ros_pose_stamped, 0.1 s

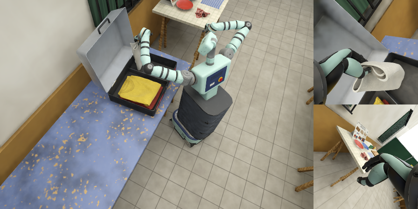R 453 -324 268, 21 -15 -97, 79 -55 25, 26, tips 13 20 104, 18 58 105, 4 59 105. L 614 352 308, 0 1 -100, -97 -26 0, 2, tips 12 -35 102, 18 -49 105, 8 -51 107. Base. Camera -554 1020 1536, 40 -32 -86, -57 -82 4
right_pose: {position: {x: 0.4529, y: -0.3237, z: 0.2684}, orientation: {x: 0.879, y: 0.460, z: 0.059, w: 0.114}}
right_gripper: {position: 0.0262}
right_thumb: {thumb_x: 0.0126, thumb_y: 0.0201, thumb_z: 0.1040}
right_index: {index_x: 0.0178, index_y: 0.0584, index_z: 0.1053}
right_middle: {middle_x: 0.0035, middle_y: 0.0594, middle_z: 0.1048}
left_pose: {position: {x: 0.6141, y: 0.3519, z: 0.3085}, orientation: {x: -0.792, y: 0.610, z: 0.002, w: 0.002}}
left_gripper: {position: 0.0020}
left_thumb: {thumb_x: 0.0120, thumb_y: -0.0354, thumb_z: 0.1023}
left_index: {index_x: 0.0175, index_y: -0.0488, index_z: 0.1049}
left_middle: {middle_x: 0.0083, middle_y: -0.0512, middle_z: 0.1065}
base: {forward: 0.0000, left: 0.0000, turn_left: 0.000}

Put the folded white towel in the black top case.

right_pose: {position: {x: 0.4528, y: -0.3236, z: 0.2684}, orientation: {x: 0.879, y: 0.460, z: 0.060, w: 0.113}}
left_pose: {position: {x: 0.6158, y: 0.3541, z: 0.2978}, orientation: {x: -0.782, y: 0.624, z: -0.002, w: -0.003}}
left_gripper: {position: 0.0000}
left_thumb: {thumb_x: 0.0181, thumb_y: -0.0655, thumb_z: 0.0838}
left_index: {index_x: 0.0167, index_y: -0.0248, index_z: 0.0918}
left_middle: {middle_x: 0.0043, middle_y: -0.0344, middle_z: 0.0975}
base: {forward: 0.0000, left: -0.0003, turn_left: 0.000}
